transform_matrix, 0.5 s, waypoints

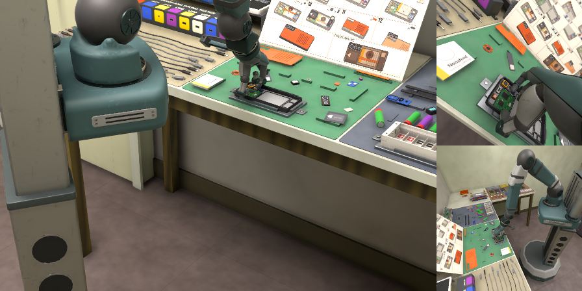R 437 280 15, -5 -5 -100, 81 58 -7, 29, tips 14 17 107, 17 76 108, 7 45 64. Base. Camera -100 -1131 767, 26 82 -51, 95 -30 0
matrix: -0.581 0.812 -0.053 0.437 0.814 0.579 -0.049 0.280 -0.009 -0.072 -0.997 0.015; gripper: 0.029; thumb: 0.014 0.017 0.107; index: 0.017 0.076 0.108; middle: 0.007 0.045 0.064
base: 0.000 0.000 0.000

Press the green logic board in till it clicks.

matrix: -0.581 0.812 -0.052 0.423 0.814 0.579 -0.051 0.268 -0.011 -0.072 -0.997 0.045; gripper: 0.036; thumb: 0.015 0.011 0.113; index: 0.015 0.083 0.114; middle: 0.007 0.044 0.072
base: 0.000 0.000 0.001
